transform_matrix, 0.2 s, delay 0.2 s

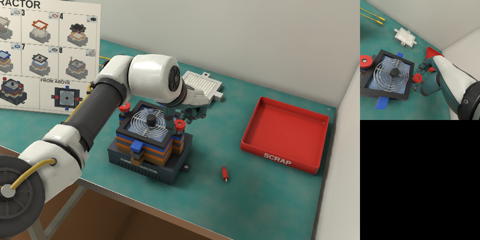R 451 -523 146, 0 0 -100, 97 -23 0, 34, tips 15 22 124, 23 72 126, 6 72 125, -10 41 63, -22 40 57. Base. Camera -126 -735 733, 68 25 -69, 39 -92 6
matrix: 0.232 0.973 0.001 0.451 0.973 -0.232 -0.002 -0.523 -0.002 0.001 -1.000 0.146; gripper: 0.034; thumb: 0.015 0.022 0.124; index: 0.023 0.072 0.126; middle: 0.006 0.072 0.125; ring: -0.010 0.041 0.063; little: -0.022 0.040 0.057
base: 0.000 0.000 0.000

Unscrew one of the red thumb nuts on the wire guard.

matrix: 0.887 0.462 0.005 0.451 0.462 -0.887 0.002 -0.524 0.005 0.000 -1.000 0.146; index: 0.023 0.071 0.126; middle: 0.006 0.072 0.126; ring: -0.010 0.041 0.065; little: -0.021 0.040 0.059
